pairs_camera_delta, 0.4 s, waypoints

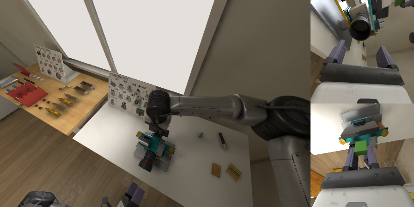R 11 109 470, 1 61 79, 90 35 -27, 27. L -88 406 494, 48 -68 56, 45 -35 -82, 82. Base. Camera 778, 0 -60 -80

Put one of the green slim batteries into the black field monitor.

R: position x=-5 y=+38 z=+46 rotation rx=+0.3 ry=-0.9 rz=-0.3 grip=-27 | L: position x=+0 y=+0 z=+0 | base forward=+0 left=+0 turn_left=+0.0
